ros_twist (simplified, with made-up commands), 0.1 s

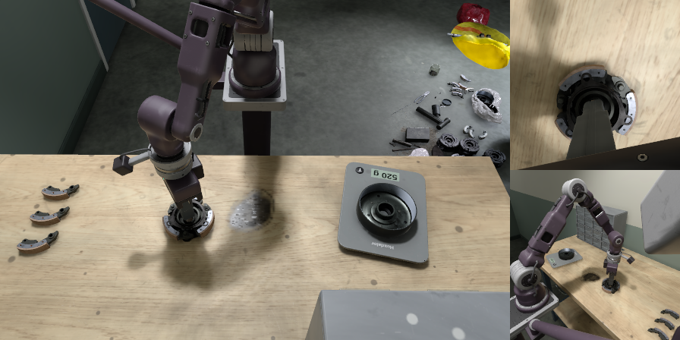R 459 -130 35, 0 0 -100, -87 -50 0, 0. Camera 871 22 678, -63 -2 -78, -2 100 -1

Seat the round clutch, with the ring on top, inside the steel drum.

twist: {linear: {x: 0.001, y: 0.000, z: -0.030}, angular: {x: 0.00, y: 0.00, z: 0.00}}
gripper: {position: 0.000}
